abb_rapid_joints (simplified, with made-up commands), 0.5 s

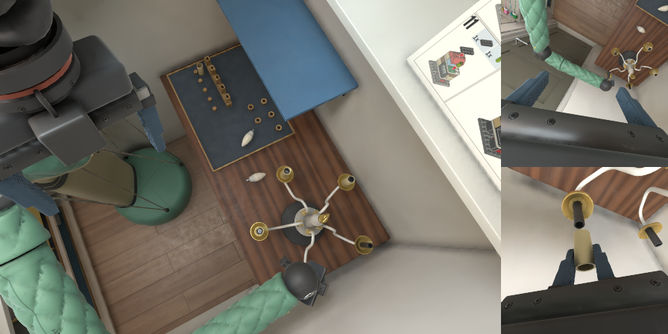R joints 37 62 -40 100 44 -79 61, 816 -576 298, 41 -25 -88, 53 85 1, 28. L joints 124 2 -71 91 126 -89 43, 464 -317 933, -6 -28 -96, 83 51 -20, 110. Torso joints 915. Base. Camera 601 -400 1215, 5 24 -97, 99 -11 2
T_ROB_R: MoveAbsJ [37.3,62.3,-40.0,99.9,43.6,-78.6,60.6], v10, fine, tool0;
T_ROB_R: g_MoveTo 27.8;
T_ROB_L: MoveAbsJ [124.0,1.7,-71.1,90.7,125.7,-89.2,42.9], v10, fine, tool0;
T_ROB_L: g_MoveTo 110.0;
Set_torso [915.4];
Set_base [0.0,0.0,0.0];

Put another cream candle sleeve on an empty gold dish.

T_ROB_R: MoveAbsJ [36.3,61.9,-40.2,99.3,42.8,-77.4,60.8], v30, fine, tool0;
T_ROB_R: g_MoveTo 23.8;
Set_base [0.0,-0.1,0.0];
